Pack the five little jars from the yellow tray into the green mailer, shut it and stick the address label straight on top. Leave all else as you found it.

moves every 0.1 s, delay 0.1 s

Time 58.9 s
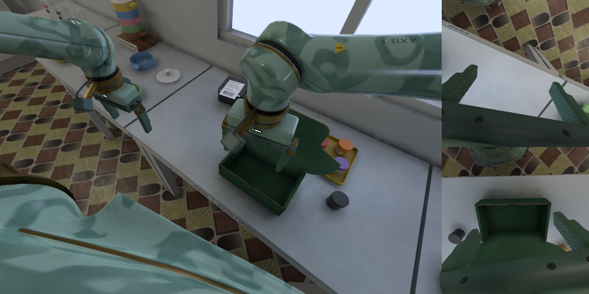C554 R517587304500600500410500543110e583521277 L436599340500600500410500543110e383514300

B501474567
B500477559
B500480551
B500484542
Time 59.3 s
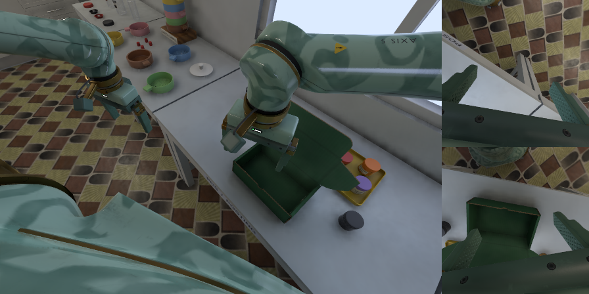C554 R517587304500600500410500543110e583521277 L436599340500600500410500543110e383514300

B500488531
B500492520
hold
hold
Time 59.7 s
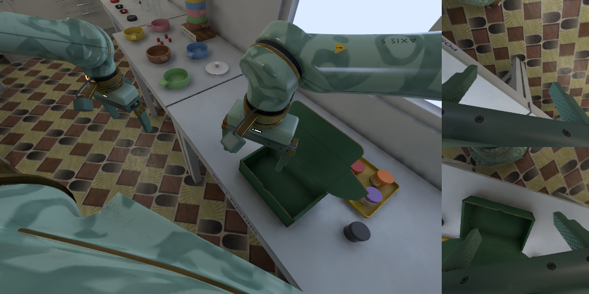C554 R517587304500600500410500543110e583521277 L436599340500600500410500543110e382514300

hold
hold
hold
R503496497495509506500
